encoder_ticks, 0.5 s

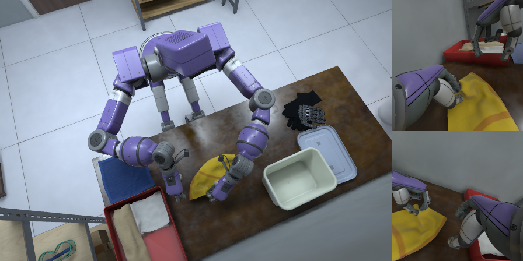R joints 109 43 -61 109 49 -89 72, 601 -141 99, 5 16 -99, 97 -23 1, 53, tips 15 13 124, 24 81 125, 6 81 126, -10 40 66. L joints 120 25 -87 70 103 -45 1, 650 -23 38, -16 -31 -94, -75 65 -9, 1, tips 16 -41 122, 23 -57 125, 6 -56 124, -10 -43 55. Torso joints 266. Base. Camera 768 -129 1200, -33 11 -94, 33 94 0
3286,2541,1350,3290,2610,1032,2868,53,15,13,124,24,81,125,6,81,126,-10,40,66,3408,2332,1053,2839,3225,1538,2063,1,16,-41,122,23,-57,125,6,-56,124,-10,-43,55,266,0,0,2048

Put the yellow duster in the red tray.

3315,2409,1247,3200,2514,943,2923,52,15,13,124,24,80,125,6,81,125,-10,40,65,3408,2331,1053,2839,3223,1539,2065,0,17,-49,119,22,-53,123,6,-52,122,-10,-43,55,265,0,0,2048
